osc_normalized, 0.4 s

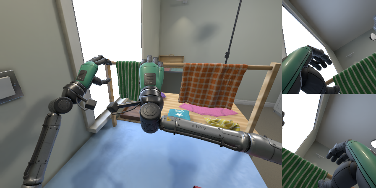R 636 68 1192, 97 7 -22, 22 2 98, 52, tips 15 13 125, 21 80 125, 4 80 125, -13 81 122, -28 83 109. L 659 233 1190, 93 -31 -21, -20 7 -98, 52, tips 15 -13 124, 21 -80 125, 4 -80 125, -12 -80 121, -28 -82 110. Base. Head 9 14. Camera 167 19 1308, 91 14 -39, 15 -99 -2

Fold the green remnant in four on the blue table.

[0.000, 0.000, 0.000, 0.000, 0.000, 0.000, -0.09, 0.000, 0.000, 0.000, 0.000, 0.000, 0.000, 0.000, 0.000, 0.000, 0.000, 0.000, 0.000, 0.000, 0.000, 0.000, 0.000, 0.000, 0.000, 0.000, 0.000, 0.000, -0.08, 0.000, 0.000, 0.000, 0.000, 0.000, 0.000, 0.000, 0.000, 0.000, 0.000, 0.000, 0.000, 0.000, 0.000, 0.000, 0.013, 0.021, -0.022, 0.000, 0.000]
